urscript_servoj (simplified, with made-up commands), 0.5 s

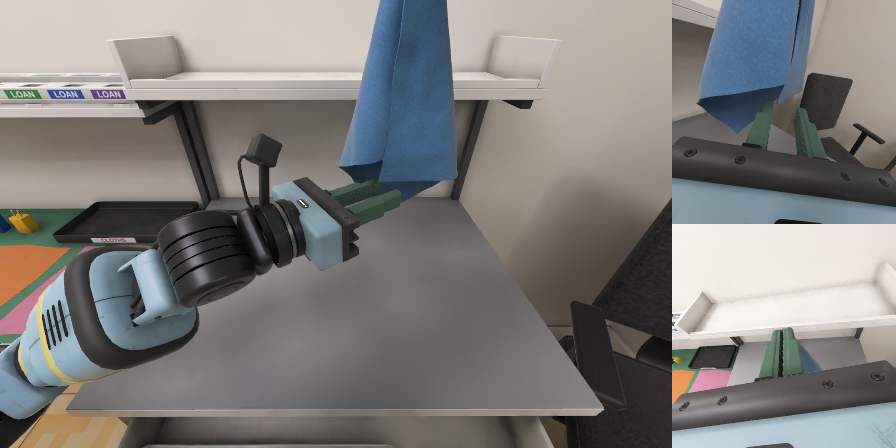R joints 156 22 -61 91 60 -94 54, 575 -78 646, 91 16 -38, 17 -99 0, 2. L joints 94 27 -54 120 33 -36 34, 546 -57 367, 53 -85 3, -85 -53 1, 27. Torso joints 265. Base. Head 0 36. Camera 244 0 540, 81 0 -59, 0 -100 0
right: servoj([2.7282, 0.3819, -1.0706, 1.5898, 1.0538, -1.6372, 0.9375])
right: rq_move(251)
left: servoj([1.6405, 0.4628, -0.9372, 2.0953, 0.5829, -0.6208, 0.5916])
left: rq_move(192)
set_torso([0.265])
set_base([0.000, 0.000, 0.0000])
set_head([-0.0012, 0.6272])

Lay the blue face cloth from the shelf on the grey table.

right: rq_move(255)
left: servoj([1.6767, 0.4532, -0.9315, 2.0830, 0.6100, -0.6378, 0.5934])
set_head([-0.0023, 0.6297])
